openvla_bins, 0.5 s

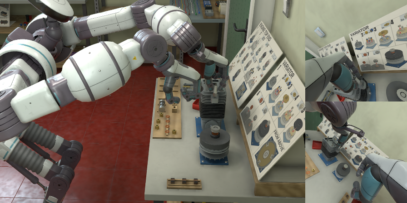R 99 4 1227, 2 87 49, 96 -16 25, 8, tips 24 38 133, 26 79 135, 8 54 93. L 243 -58 1452, 7 87 50, -89 28 -36, 0, tips 13 -43 153, 32 -72 155, 9 -56 87. Base. Camera 896, -1 -87 -49

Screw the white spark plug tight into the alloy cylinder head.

128 128 128 128 128 128 18 128 128 128 128 128 128 128 128 128 128 128 128 128 128 128 0 132 119 126 126 137 126 128 128 128 128 128 128
